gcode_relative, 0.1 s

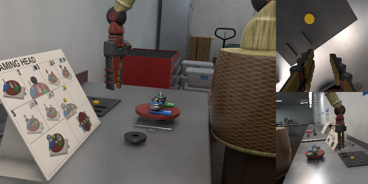R 599 -34 110, -1 1 -100, -58 -81 0, 34. Camera 264 1150 373, 19 -95 -23, -98 -20 5

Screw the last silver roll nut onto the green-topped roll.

G91 G1 X17.5 Y-12.8 Z-6.7 A0.1 B0.2 C3.6 S33.7
